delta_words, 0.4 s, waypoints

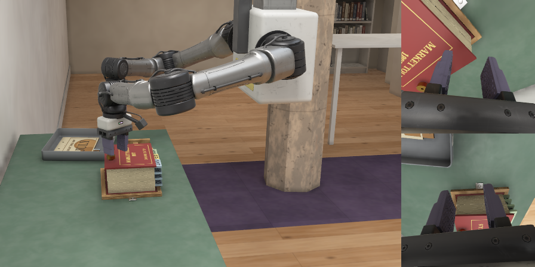R -296 546 1947, 0 100 -1, 95 0 30, 42. L -248 554 1601, 0 100 1, -66 1 -75, 42. Base. Camera 1519, 1 30 95, 100 -2 0

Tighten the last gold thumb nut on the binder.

R right 0 tipaway 0 L right 31 up 5 near 85 ccw 13 B500500500
